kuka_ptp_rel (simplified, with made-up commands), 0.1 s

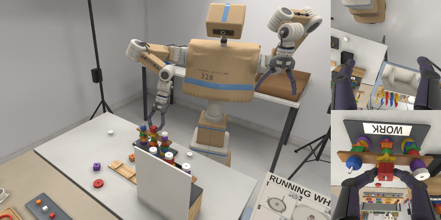R joints 112 34 -123 127 -71 -21 110, 397 -288 945, 38 -14 -91, 34 94 0, 24, tips 0 -21 146, 0 20 146. L joints 154 16 -130 85 -84 58 50, 376 250 1237, 3 0 -100, -1 100 0, 126, tips 0 75 146, 0 -74 147. Torso joints 530. Base. Camera 1353 46 1630, -84 -24 -49, -28 96 1

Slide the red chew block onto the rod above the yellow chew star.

R: PTP_REL {A1 -0.32, A2 -0.05, A3 -0.08, A4 -0.16, A5 0.13, A6 -0.30, A7 -0.09}
R: GRIP(9.9)
